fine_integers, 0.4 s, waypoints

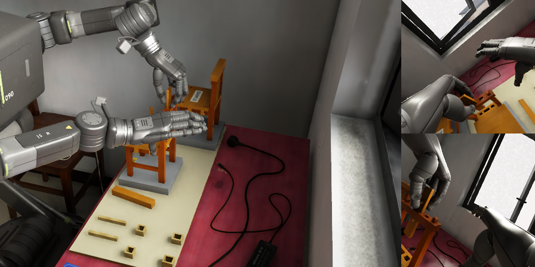R 594 -79 246, 49 48 -73, 72 24 65, 96, tips 15 -29 113, 21 122 113, 4 123 114, -13 123 111, -28 118 91. L 533 33 280, 0 -3 -100, -100 1 0, 12, tips 15 -33 125, 23 -60 126, 7 -60 125, -10 -41 65, -21 -39 59. Base. Camera 830 -885 841, -18 80 -57, 97 25 5
59415,-7892,24591,14903,23423,10786,9600,1515,-2906,11319,2085,12185,11347,371,12277,11432,-1297,12347,11114,-2845,11813,9128,53321,3335,28026,21958,-22262,330,1157,1490,-3307,12475,2349,-5963,12556,654,-5965,12522,-977,-4066,6480,-2127,-3931,5864,0,0,0

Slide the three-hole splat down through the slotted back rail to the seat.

59405,-7906,24597,14904,23423,10792,9600,1500,-2927,11261,2080,12171,11354,374,12274,11427,-1301,12361,11107,-2848,11917,9034,53304,3381,28911,21959,-22265,330,1288,1506,-3320,12481,2349,-6039,12559,653,-6111,12524,-977,-4065,6580,-2099,-3934,5875,-5,-1,0
